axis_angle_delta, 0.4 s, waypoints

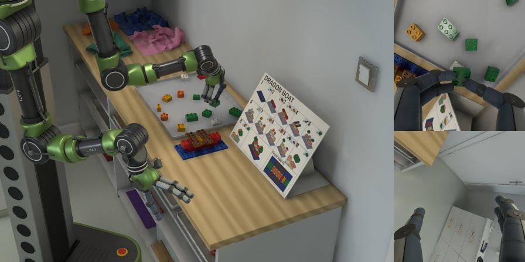R 560 -268 973, 75 -7 -66, 66 -5 75, 126, tips 0 -75 146, 12 74 147, -12 74 147. L 441 496 872, 0 0 -100, 33 95 0, 15, tips 0 16 129, 12 -15 130, -12 -16 131. Base. Camera 1057 -1452 2106, -28 78 -56, 94 33 0

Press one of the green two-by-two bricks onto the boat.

right position: 0.0 0.0 0.0; index: 0.0 0.0 0.0; middle: 0.0 0.0 0.0
left position: 4.7 -13.2 0.3; rotation: -0.01 -0.02 -1.00 24.6; gripper: 0.0; thumb: 0.0 -0.6 -0.3; index: 0.0 0.4 -0.2; middle: 0.0 0.4 -0.1
base: 0.0 0.0 0.0
